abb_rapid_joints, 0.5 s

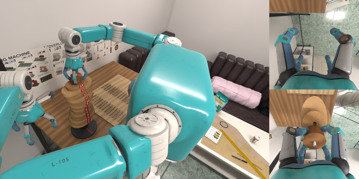R joints 88 26 -66 84 90 -96 -44, 457 -26 443, 0 1 -100, -48 88 0, 46, tips 0 -29 122, 30 0 123, 0 31 122, -29 0 122. L joints 74 66 -65 110 -87 90 -92, 435 265 417, 2 0 -100, -88 -48 -1, 107, tips 0 60 123, 60 0 123, 0 -60 123, -61 0 123. Torso joints 627. Base. Camera 58 477 917, 13 -75 -65, -95 -28 13
T_ROB_R: MoveAbsJ [88.5,26.0,-66.2,83.7,90.2,-96.3,-43.7], vmax, fine, tool0;
T_ROB_R: g_MoveTo 46.0;
T_ROB_R: Set_thumb [0.0,-28.6,122.2];
T_ROB_R: Set_index [30.3,0.0,122.6];
T_ROB_R: Set_middle [0.0,30.8,122.2];
T_ROB_R: Set_ring [-29.2,0.0,122.4];
T_ROB_L: MoveAbsJ [74.4,65.9,-65.4,110.3,-87.5,89.9,-91.5], vmax, fine, tool0;
T_ROB_L: g_MoveTo 106.9;
T_ROB_L: Set_thumb [0.0,59.9,123.1];
T_ROB_L: Set_index [60.1,0.0,123.3];
T_ROB_L: Set_middle [0.0,-60.4,123.3];
T_ROB_L: Set_ring [-60.5,0.0,123.3];
Set_torso [627.0];
Set_base [0.0,0.0,0.0];

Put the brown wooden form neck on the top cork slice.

T_ROB_R: MoveAbsJ [88.6,25.9,-66.2,83.4,90.4,-96.5,-43.7], vmax, fine, tool0;
T_ROB_R: g_MoveTo 48.9;
T_ROB_R: Set_thumb [0.0,-30.8,122.4];
T_ROB_R: Set_index [32.4,0.0,122.9];
T_ROB_R: Set_middle [0.0,32.8,122.4];
T_ROB_R: Set_ring [-31.3,0.0,122.6];
T_ROB_L: Set_thumb [0.0,60.1,123.0];
T_ROB_L: Set_index [59.8,0.0,123.3];
T_ROB_L: Set_middle [0.0,-60.6,123.3];
T_ROB_L: Set_ring [-60.3,0.0,123.4];
Set_base [0.0,-0.1,0.0];
